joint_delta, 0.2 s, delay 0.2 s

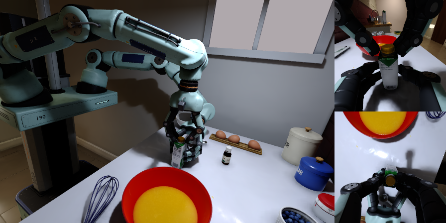R joints -24 71 -9 44 -36 87 172, 743 21 124, 0 0 -100, -99 -12 0, 30, tips 0 -27 176, 15 25 178, -15 25 178. L joints 13 76 8 55 22 81 -59, 741 28 56, 0 -94 -34, -100 0 0, 34, tips 0 28 176, 15 -29 178, -15 -29 178. Torso joints 518. Camera 931 -471 407, -44 83 -34, 87 49 9

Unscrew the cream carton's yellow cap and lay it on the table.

R500506499489499507497478t500506499i500494499m500495499 L500501500498499501501485t500482494i500515496m500515496
